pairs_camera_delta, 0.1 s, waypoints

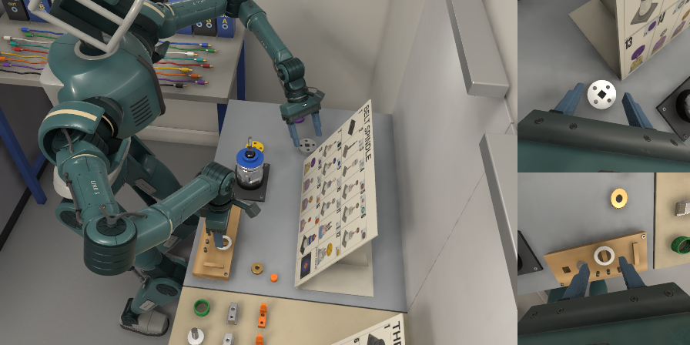R -93 149 1230, -2 65 76, -12 75 -65, 54. L 147 -105 1482, 26 88 39, -84 41 -36, 71. Base. Camera 1103, 1 -65 -76

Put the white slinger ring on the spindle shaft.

R: position x=+0 y=+0 z=+0 rotation rx=+0.0 ry=-0.1 rz=-0.2 | L: position x=+0 y=+0 z=+0 rotation rx=+0.0 ry=+0.5 rz=+0.3 | base forward=-1 left=+0 turn_left=+0.0
